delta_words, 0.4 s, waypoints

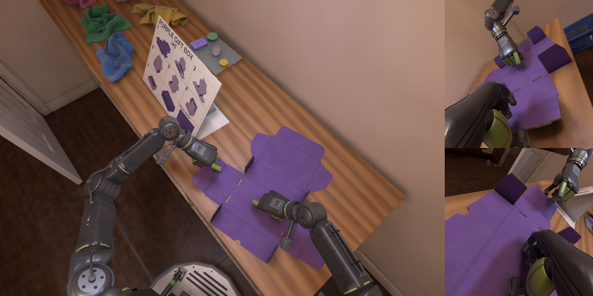R 154 907 204, 1 100 2, -82 0 57, 28, tips 16 17 106, 16 76 107, 6 44 75, -10 40 66, -22 39 60. L -49 864 352, 16 99 -7, -90 17 40, 28, tips 17 -17 106, 16 -77 107, 6 -43 75, -10 -40 66, -22 -39 60. Base. Camera 1666, 0 89 45, 100 0 0

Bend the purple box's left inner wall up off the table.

R down 17 near 2 tipnear 1 open 2t500499501i499504503m500500500r500500501l501500499 L left 19 down 14 away 14 tipnear 1 tipright 2 close 4t500496498i500500500m500500499r500500500l501500499 B500500499
